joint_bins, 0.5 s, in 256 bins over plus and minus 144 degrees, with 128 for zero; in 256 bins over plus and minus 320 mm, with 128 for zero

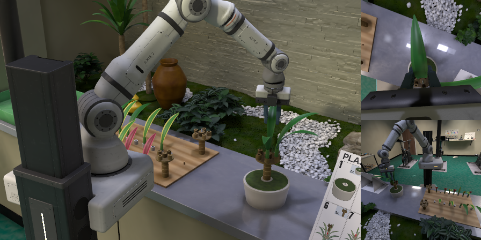R joints 36 41 91 7 45 -54, 563 -342 274, 11 3 -99, 22 -97 0, 28. Torso joints 484. Base. Camera -988 -831 999, 80 44 -41, 47 -88 -2

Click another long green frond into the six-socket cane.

128 128 128 128 128 128 102 128 128 128 128
